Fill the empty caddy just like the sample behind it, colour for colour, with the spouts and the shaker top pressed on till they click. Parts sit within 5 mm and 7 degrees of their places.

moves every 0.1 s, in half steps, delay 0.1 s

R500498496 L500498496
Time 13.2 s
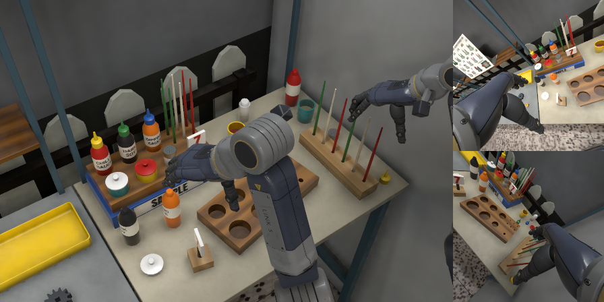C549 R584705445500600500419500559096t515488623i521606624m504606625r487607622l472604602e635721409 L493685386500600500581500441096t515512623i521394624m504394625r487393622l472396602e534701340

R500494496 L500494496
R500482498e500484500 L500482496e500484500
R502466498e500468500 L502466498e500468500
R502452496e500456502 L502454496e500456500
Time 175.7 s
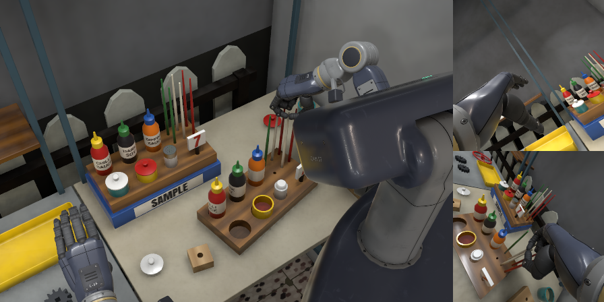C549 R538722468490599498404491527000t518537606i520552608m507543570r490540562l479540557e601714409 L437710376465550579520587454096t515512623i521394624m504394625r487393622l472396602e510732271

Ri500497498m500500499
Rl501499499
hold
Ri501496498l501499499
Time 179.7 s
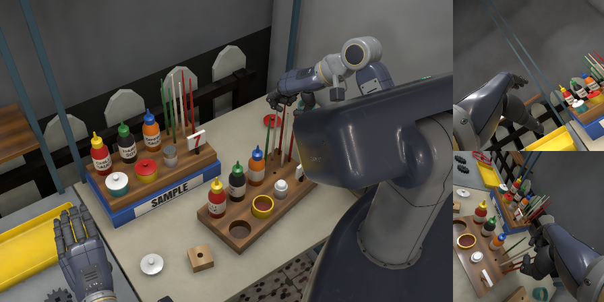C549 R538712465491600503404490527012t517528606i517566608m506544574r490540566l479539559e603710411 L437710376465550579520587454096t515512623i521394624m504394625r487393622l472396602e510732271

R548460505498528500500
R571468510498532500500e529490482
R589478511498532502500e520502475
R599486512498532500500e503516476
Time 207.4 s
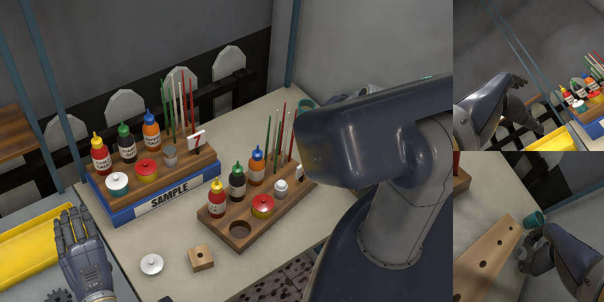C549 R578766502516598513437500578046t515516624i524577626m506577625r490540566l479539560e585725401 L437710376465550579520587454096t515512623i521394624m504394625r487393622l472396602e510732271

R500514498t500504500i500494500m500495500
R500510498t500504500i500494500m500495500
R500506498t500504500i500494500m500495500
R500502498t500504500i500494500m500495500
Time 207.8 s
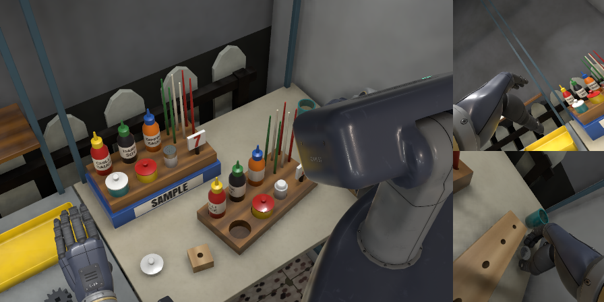C549 R578769502516598513437500578034t515521625i524570626m506570625r490540566l479539560e585725401 L437710376465550579520587454096t515512623i521394624m504394625r487393622l472396602e510732271

Rt500505500i500494500m500495500
Rt500505500i500494500m500495500
Rt500500499i500499500m500495500
Rm500498500
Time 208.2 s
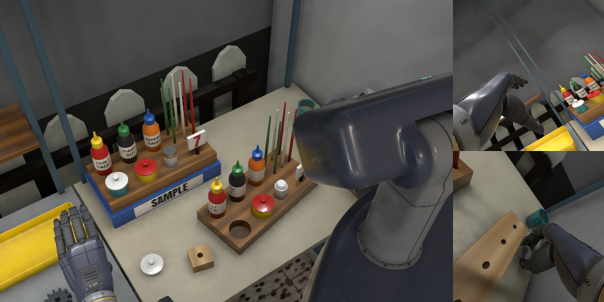C549 R578769502516598513437500578028t515523625i524566626m506565626r490540566l479539560e585725401 L437710376465550579520587454096t515512623i521394624m504394625r487393622l472396602e510732271

Rt501511498i499493498m500497499r500500499l500500499
Rt501521496i498489497m500494497r500500497l500500497
Rt502523494i498488496m500493496
Ri498488496m500492496r500500497l501500497
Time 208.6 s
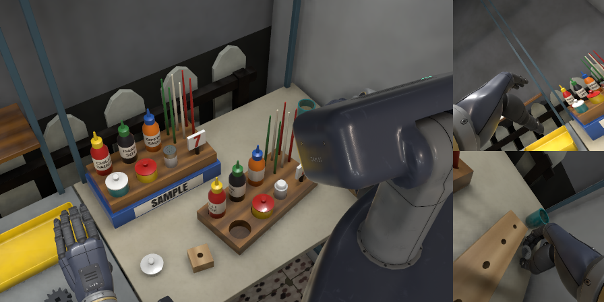C549 R578769502516598513437500578025t515525624i524565626m506564625r490540564l479540557e585725401 L437710376465550579520587454096t515512623i521394624m504394625r487393622l472396602e510732271

Rt502521494i498487496r500500497l501501498
Rm499491497r500500497l501501498
R500496498t503522494i498486496r500500497l500500498
R500482496r500500497l500500498
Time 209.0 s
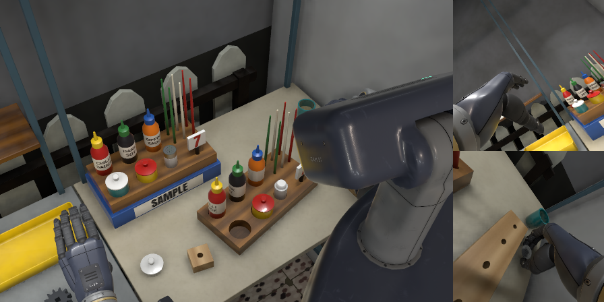C549 R578769502516598513437500578025t514525624i524565626m506564625r491540561l479540555e585725401 L437710376465550579520587454096t515512623i521394624m504394625r487393622l472396602e510732271

R502462494t503523494l500500498
R505444482t503523493r500501498l500501498
R508434463m500491496l500501498
R508434437500492500500
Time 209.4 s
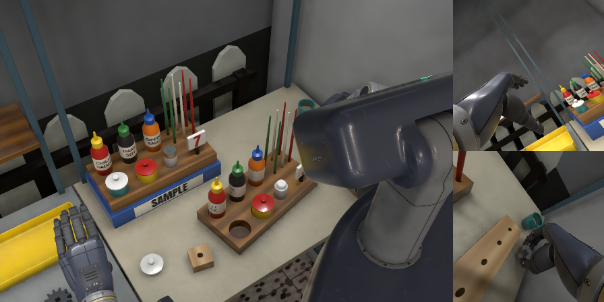C549 R579758498516598513437500578024t515525624i524565626m506564625r491540558l479541552e585726399 L437710376465550579520587454096t515512623i521394624m504394625r487393622l472396602e510732271

R507438417500482500500t503523493i498485495r499501499
R502446406500474500500
R496454400498468500500e476516461
R484458399498464500500r500501499l500501499e466514468
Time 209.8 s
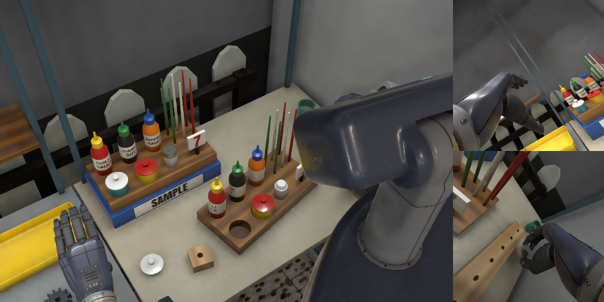C549 R579746480514598517424500566024t515525624i524565626m506564625r490541557l478541552e582730389 L437710376465550579520587454096t515512623i521394624m504394625r487393622l472396602e510732271

R472462400498462500500
R456466405498462500500
R442468411498462500500
R429472420498462500500
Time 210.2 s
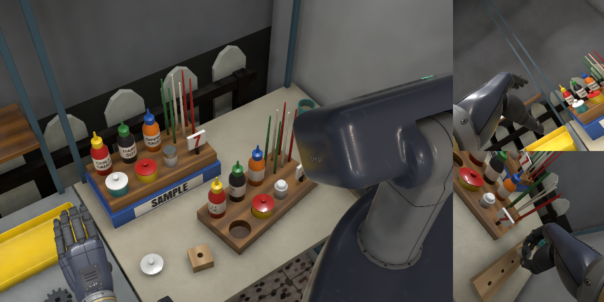C549 R570739460509598520409500542024t515525624i524565626m506564624r490542556l478542551e576732382 L437710376465550579520587454096t515512623i521394624m504394625r487393622l472396602e510732271

R420478431498462500500
R410484441498462500500
R405488452498462500500
R408498464498464502500
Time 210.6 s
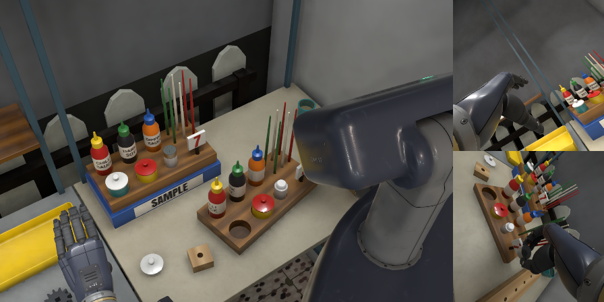C549 R551735447504598521401501516024t515525624i524565626m506564624r490542556l478542551e573733379 L437710376465550579520587454096t515512623i521394624m504394625r487393622l472396602e510732271

R414512471498464502500e502500500
R433528480500466502500
R457540489500470500500
R478542493500478500500
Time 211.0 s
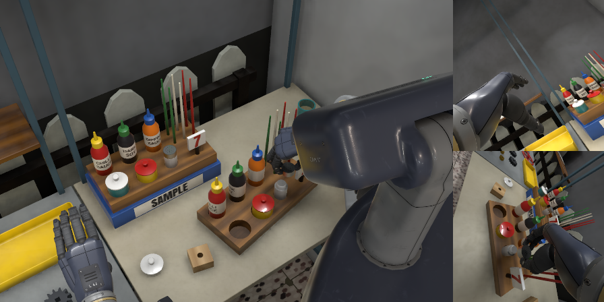C549 R536741443499598521400501491024t515525624i524565626m506564624r490542556l478542551e572733378 L437710376465550579520587454096t515512623i521394624m504394625r487393622l472396602e510732271

R492538496500488502500
R498524498
hold
hold
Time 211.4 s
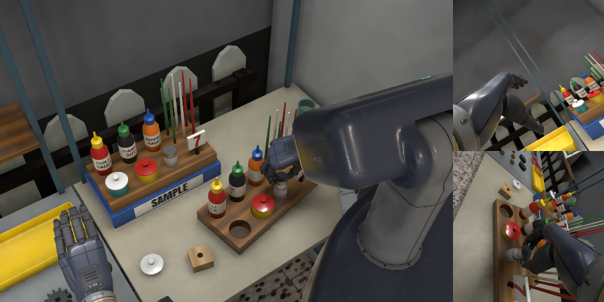C549 R534746443497598521401500485024t515525624i525565626m506564624r490542556l478542551e571733375 L437710376465550579520587454096t515512623i521394624m504394625r487393622l472396602e510732271

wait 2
R504502498
R506508500
R504512500
R502514498
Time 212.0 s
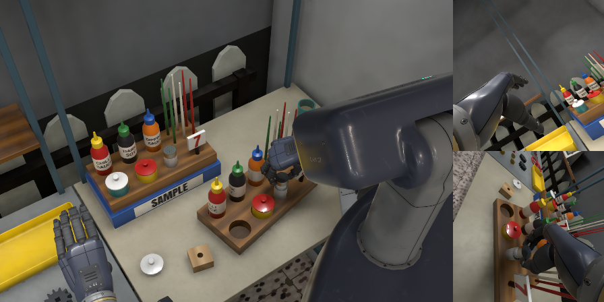C549 R535747443497598521401500485024t515525624i524565626m506564624r490542556l478542551e571733374 L437710376465550579520587454096t515512623i521394624m504394625r487393622l472396602e510732271

R500514498
R502512498
R502510498
R502508498
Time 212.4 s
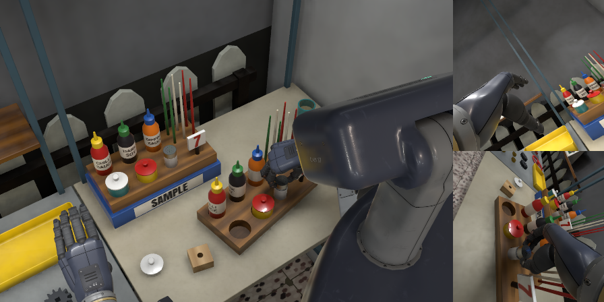C549 R535750443497598521401500485024t515525624i525565626m506564624r490542556l478542551e570733373 L437710376465550579520587454096t515512623i521394624m504394625r487393622l472396602e510732271

R500506498
R500506498
hold
hold
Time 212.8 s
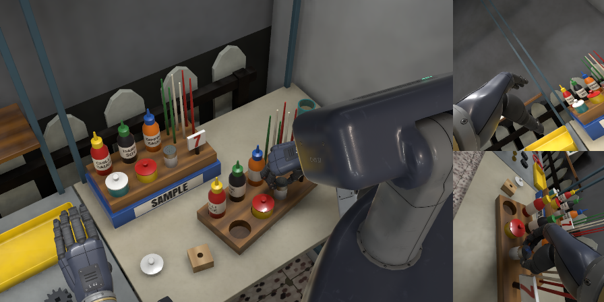C549 R535752443497598521401500485024t515525624i524565626m506563624r490542556l478542551e570733372 L437710376465550579520587454096t515512623i521394624m504394625r487393622l472396602e510732271

R502502500t503518495i498488496m500494498r500501500
R502500500t501506499i499496499m500498500
R502498498t500499500i500501500m500501500r500499500
R502494498t500498500i500502500m500502500r500499500
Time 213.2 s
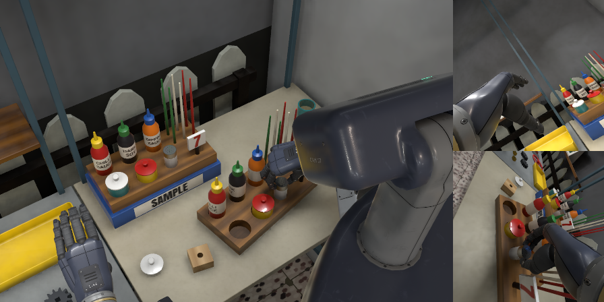C549 R535752443497598521401500485026t515524624i524565626m505564625r490543556l478542551e570733372 L437710376465550579520587454096t515512623i521394624m504394625r487393622l472396602e510732271

R502480498t500497500i500503500m500503500
R502458498t500497500i500504500m500504500
R502434500t500489500i499514500m500513501r500500503l500498503
R502418502t500483500i499520500m500520501r500499504
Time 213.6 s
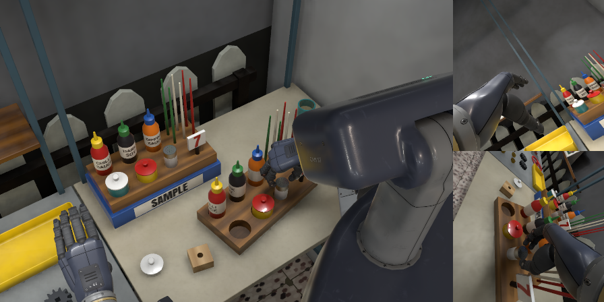C549 R535745443497598521401500485033t515521625i525569626m506568625r490542556l478542551e572733377 L437710376465550579520587454096t515512623i521394624m504394625r487393622l472396602e510732271

R502404508500506500500t500482500i499521500m501522501r500499508l501498506
R505396514498512500500m501515500l500500504e540476590
R509396523496520502500l500500502e548466597
R514402535494528504500r500500502l500500502e560454594
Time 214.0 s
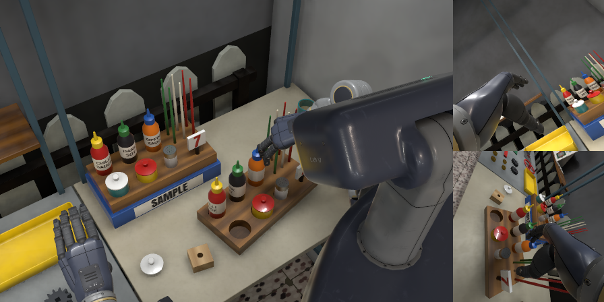C549 R536724445498598520400500491074t515502625i524592626m506591626r490540564l478540556e580728396 L437710376465550579520587454096t515512623i521394624m504394625r487393622l472396602e510732271

R519418551494534504500e567444584
R524436567494536502500r500500501e570436570
R529452582494536502500l500500501e558440557
R532464592496536504500l500500501e533450546
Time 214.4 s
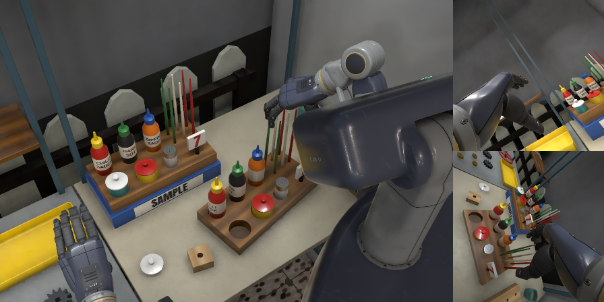C549 R540708458501599516401498517076t515501625i524593626m506592626r490540566l478540558e594715412 L437709376465550579520587454096t515512623i521394624m504394625r487393622l472396602e510732271

R532478598496536504500e514462539
R532490600496536504500e506468534
R532504600496536504500l501499501
R532516600496536502500
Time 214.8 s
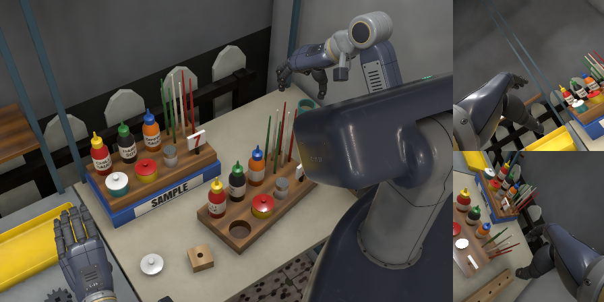C549 R547704480502599511410497543076t515501625i524593626m506592626r490540566l478540559e596707420 L437710376465550579520587454096t515512623i521394624m504394625r487393622l472396602e510732271

R532530596496536502500
R530544592498536502500
R525558585498536502500
R523570577498536502500
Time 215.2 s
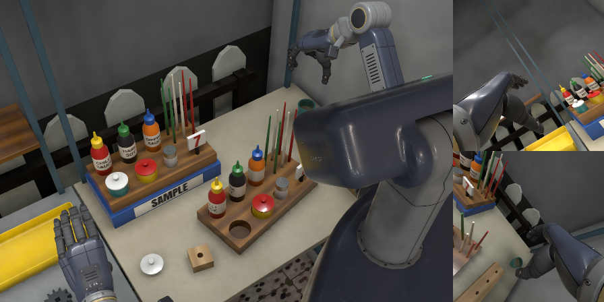C549 R554712501502600506424497565076t515501625i524593626m506592626r490540566l479539560e594705423 L437710376465550579520587454096t515512623i521394624m504394625r487393622l472396602e510732271

R520580567498536502500
R518588559496536502500
R515596549496534502500
R510602537498532502500
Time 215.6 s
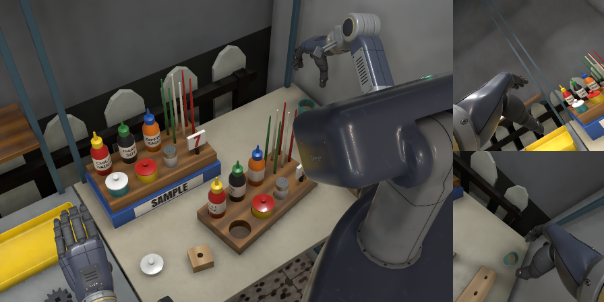C549 R558729516501600502445499583076t515501625i524593626m506592626r490540566l479539560e589706424 L437710376465550579520587454096t515512623i521394624m504394625r487393622l472396602e510732271

R507598524498524500500
R505588512500516500500
R502570504500508500500
R500548498
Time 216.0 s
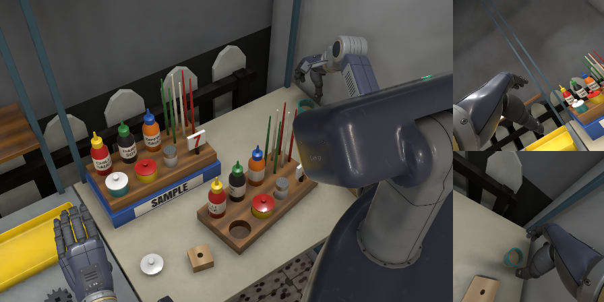C549 R560749521500600500459500591076t515501625i524593626m506592626r490540566l479539560e585710423 L437710376465550579520587454096t515512623i521394624m504394625r487393622l472396602e510732271

R500524496
hold
hold
hold
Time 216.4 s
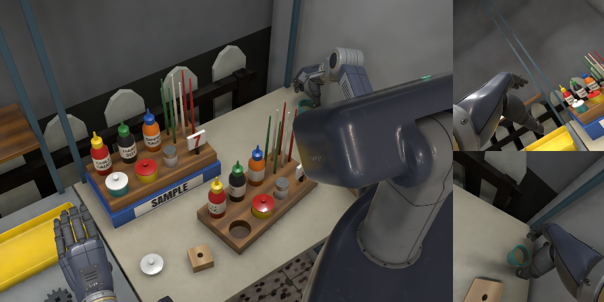C549 R559753521500600500459500591076t515501625i524593626m507592626r490540566l479539560e585711422 L437710376465550579520587454096t515512623i521394624m504394625r487393622l472396602e510732271

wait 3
R500496496
hold
hold
R500498498
hold
R500498498t500503500i500498500m500496500
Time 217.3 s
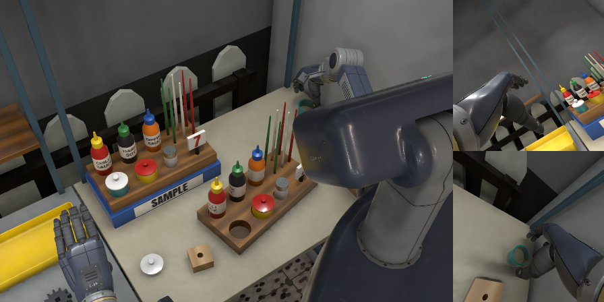C549 R559753521500600500459500591076t515501625i524593626m506592626r490540566l479539560e585711422 L437710376465550579520587454096t515512623i521394624m504394625r487393622l472396602e510732271

R500502496500502500500t500504500i500497500m500495500
R502506496t500504500
R500514496t500504500i500497500m500495500
R500520496t500504500m500495500
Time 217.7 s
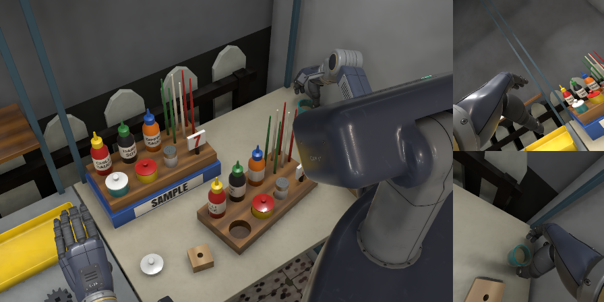C549 R559755521500600500460500592068t515505625i523590626m506587626r490540566l479539560e584711422 L437710376465550579520587454096t515512623i521394624m504394625r487393622l472396602e510732271

R500522496t500504500i500497500m500495500
R502520498t500504500i500497500m500495500
R500516498t500504500m500495500
R500510498t500504500i500497500m500495500
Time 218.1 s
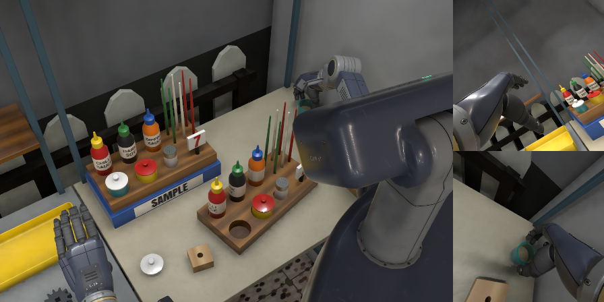C549 R559760521500600500460500592059t515510625i523586626m506580626r490540566l479539560e583712421 L437710376465550579520587454096t515512623i521394624m504394625r487393622l472396602e510732271

Rt500504500i500497500m500494500
Rt500499500i500497500m500494500
R500496498502500500500i500496500m500494500
Rm500499500
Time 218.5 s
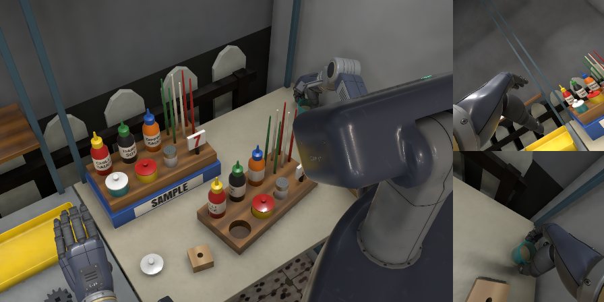C549 R559761521500600500460500592053t515510625i523583626m506574626r490540566l479539560e583712421 L437710376465550579520587454096t515512623i521394624m504394625r487393622l472396602e510732271

Ri500496500
Ri500495500
hold
Ri500494500
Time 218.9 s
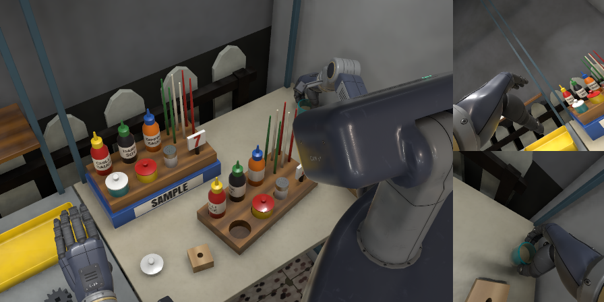C549 R559761521500600500460500592051t515509625i523577626m506575626r490540566l479539560e583712421 L437710376465550579520587454096t515512623i521394624m504394625r487393622l472396602e510732271

Ri500494500
Ri500494500
hold
Rt501509500i500496499m500495499l500500499
